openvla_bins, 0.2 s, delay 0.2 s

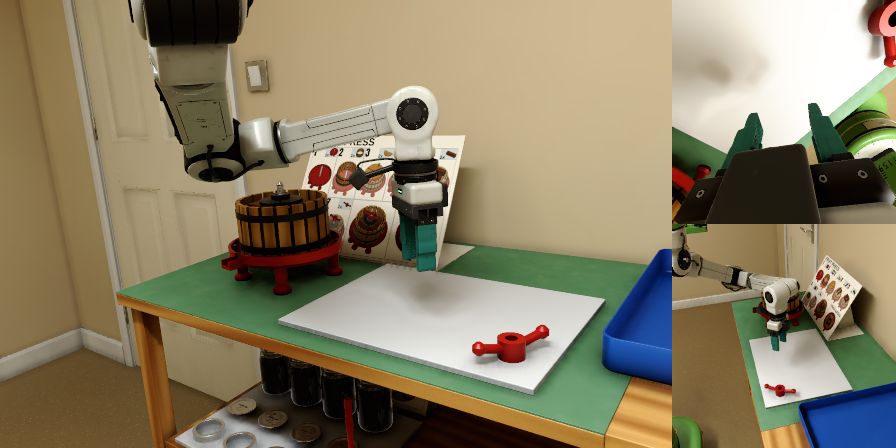R 129 51 891, 7 97 24, 22 22 -95, 56. Base. Camera 391, -7 -97 -24

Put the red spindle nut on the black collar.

151 144 103 128 121 125 151 128 128 128
